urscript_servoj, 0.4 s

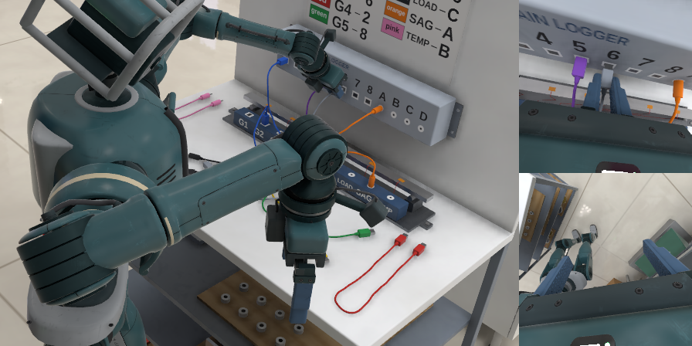R joints 7 123 20 109 -49 102 -153, 311 -366 412, 0 0 -100, 0 -100 0, 110. L joints 104 80 -110 94 53 -62 -112, 520 574 194, 50 45 -74, 67 -74 1, 15. Torso joints 487. Base. Camera 171 -1109 1090, 9 82 -56, 100 -5 8
servoj([0.1295, 2.1402, 0.3460, 1.9078, -0.8606, 1.7774, -2.6638]) # right
rq_move(0) # right
servoj([1.8137, 1.3966, -1.9257, 1.6408, 0.9331, -1.0846, -1.9587]) # left
rq_move(221) # left
set_torso([0.487])
set_base([0.000, 0.000, 0.0000])

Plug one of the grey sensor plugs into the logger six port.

servoj([0.1226, 2.1454, 0.3495, 1.9056, -0.8583, 1.7742, -2.6638]) # right
servoj([1.8054, 1.3792, -1.9255, 1.5979, 0.9459, -1.0615, -1.9775]) # left
rq_move(255) # left
